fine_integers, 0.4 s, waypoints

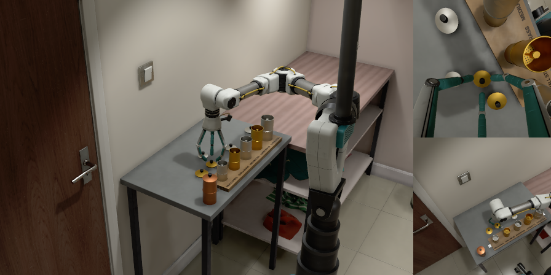R 533 -84 44, 0 0 -100, -46 89 0, 43, tips 0 -28 199, 24 14 200, -24 14 200. Base. Camera -366 1523 1223, 43 -75 -51, -87 -50 0
53321,-8408,4437,-7352,30512,-38,4290,0,-2809,19934,2423,1406,19980,-2379,1369,19966,0,0,0

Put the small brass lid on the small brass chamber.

53303,-8447,2473,-7349,30512,-33,1011,0,-1301,19935,1064,653,19981,-1024,618,19970,5,13,1
